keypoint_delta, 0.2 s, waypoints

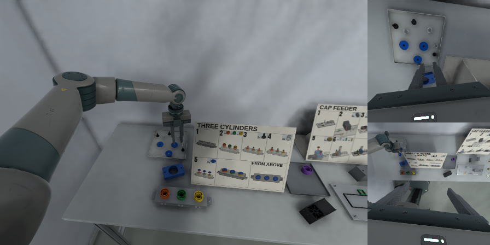R 278 -3 296, 0 100 0, 98 0 -22, 128. L -33 595 535, 1 100 -9, 99 0 16, 28. Base. Camera 701, 0 66 75, 100 0 0

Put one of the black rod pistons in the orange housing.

R501500500500500500500501500 L528540509500500503500500502 B500500500
